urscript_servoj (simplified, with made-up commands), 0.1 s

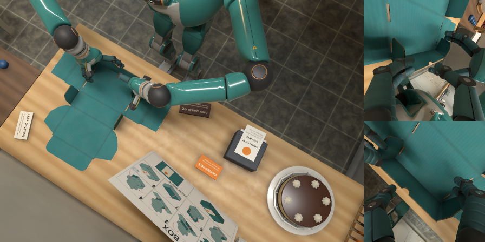R joints 97 44 -84 91 -74 68 -76, 463 -18 79, -8 26 -96, 76 -61 -23, 118, tips 0 -68 145, 12 67 147, -12 67 147. L joints 73 66 -67 102 -56 53 -44, 449 85 103, -6 -72 -69, 20 -68 70, 40, tips 0 29 145, 12 -28 147, -12 -28 146. Torso joints 478. Base. Camera 636 466 1105, -17 -13 -98, -57 82 -1
right: servoj([1.6974, 0.7625, -1.4718, 1.5922, -1.2900, 1.1794, -1.3346])
right: rq_move(17)
right: set_thumb([0.000, -0.068, 0.145])
right: set_index([0.012, 0.067, 0.147])
right: set_middle([-0.012, 0.067, 0.147])
left: servoj([1.2785, 1.1466, -1.1609, 1.7772, -0.9861, 0.9219, -0.7622])
left: rq_move(174)
left: set_thumb([0.000, 0.029, 0.145])
left: set_index([0.012, -0.028, 0.147])
left: set_middle([-0.012, -0.028, 0.146])
set_torso([0.478])
set_base([0.000, 0.000, 0.0000])

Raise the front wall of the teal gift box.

right: servoj([1.6527, 0.7294, -1.4703, 1.5796, -1.2982, 1.1622, -1.4210])
right: rq_move(15)
right: set_index([0.012, 0.067, 0.146])
right: set_middle([-0.012, 0.067, 0.146])
left: servoj([1.2634, 1.1437, -1.1663, 1.7771, -0.9850, 0.9175, -0.7681])
left: rq_move(151)
left: set_thumb([0.000, 0.030, 0.145])
left: set_index([0.012, -0.051, 0.148])
set_base([0.000, 0.000, 0.0001])
